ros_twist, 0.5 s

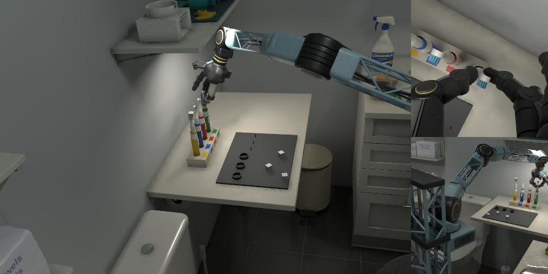R 1018 67 1028, 37 25 -90, 69 -71 8, 5, tips 0 -14 174, 30 95 177, 0 15 177, -30 94 176. Base. Camera 35 1268 1800, 55 -65 -52, -81 -58 -12

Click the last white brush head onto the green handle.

twist: {linear: {x: -0.001, y: 0.000, z: -0.015}, angular: {x: 0.00, y: 0.00, z: 0.00}}
gripper: {position: 0.000}
thumb: {thumb_x: 0.000, thumb_y: 0.000, thumb_z: 0.000}
index: {index_x: 0.000, index_y: 0.000, index_z: 0.000}
middle: {middle_x: 0.000, middle_y: 0.000, middle_z: 0.000}
ring: {ring_x: 0.000, ring_y: 0.000, ring_z: 0.000}
cmd_vel: {linear: {x: 0.000, y: 0.000}, angular: {z: 0.000}}
